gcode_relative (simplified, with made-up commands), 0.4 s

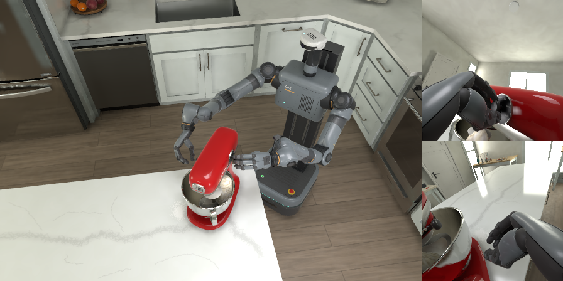R 796 -226 1080, 26 69 -68, 85 -49 -17, 11, tips 17 33 124, 25 61 125, 6 61 125, -14 61 121. L 746 -2 1202, 41 -87 -27, -74 -14 -66, 16, tips 16 -29 123, 25 -64 125, 6 -59 124, -13 -57 121. Base. Camera 1445 397 2255, -52 -39 -76, -58 81 -2

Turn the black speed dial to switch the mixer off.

T1 G91 G1 X0.0 Y0.0 Z0.0 A0.0 B0.0 C0.0 S11.7
T2 G91 G1 X0.3 Y-0.3 Z0.4 A-3.1 B16.4 C-0.5 S1.8
